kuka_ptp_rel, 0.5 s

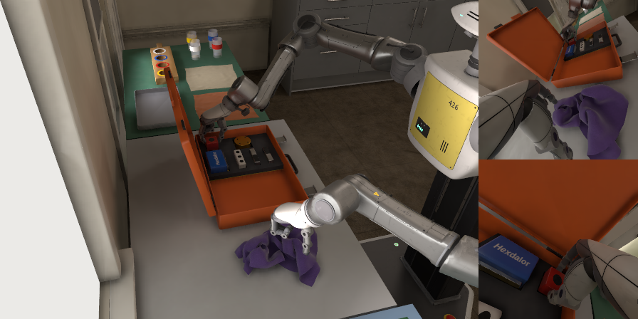R joints 73 74 -98 99 40 -36 80, 734 -400 57, 9 0 -100, 99 -8 9, 24, tips 14 21 134, 17 75 135, 7 48 67, -11 46 61. L joints 61 64 -57 114 80 -56 8, 641 180 133, -1 0 -100, -58 82 1, 63, tips 10 3 134, 17 -105 136, 7 -47 80, -11 -43 71. Torso joints 661. Base. Camera 943 821 938, -20 -76 -62, -97 25 0

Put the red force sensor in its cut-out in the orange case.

R: PTP_REL {A1 -1.18, A2 -0.56, A3 0.39, A4 -0.53, A5 -1.30, A6 0.22, A7 0.80}
R: GRIP(9.2)
L: GRIP(63.0)
